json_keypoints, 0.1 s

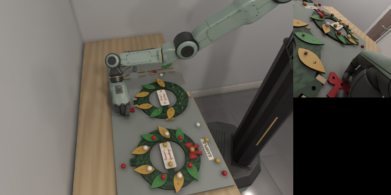R 623 332 872, -2 4 -100, -48 87 5, 11, tips 22 34 128, 23 77 130, 8 51 83, -14 49 73. Base. Camera 310 901 1636, 23 -65 -72, -95 -30 -3
{"arm": {"points": [625.7, 327.3, 992.2, 630.7, 318.8, 871.6, 615.7, 345.8, 873.1], "thumb": [22.3, 34.5, 128.0], "index": [23.3, 77.5, 130.3], "middle": [8.4, 51.5, 82.6], "ring": [-13.6, 48.7, 73.1]}, "base": [0.0, 0.0, 0.000]}

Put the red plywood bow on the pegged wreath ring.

{"arm": {"points": [624.4, 328.5, 990.1, 626.2, 325.0, 869.7, 616.6, 342.4, 870.7], "thumb": [22.3, 37.7, 127.4], "index": [23.4, 73.8, 128.6], "middle": [8.4, 51.7, 79.9], "ring": [-13.6, 49.7, 71.0]}, "base": [-0.1, 0.0, 0.000]}
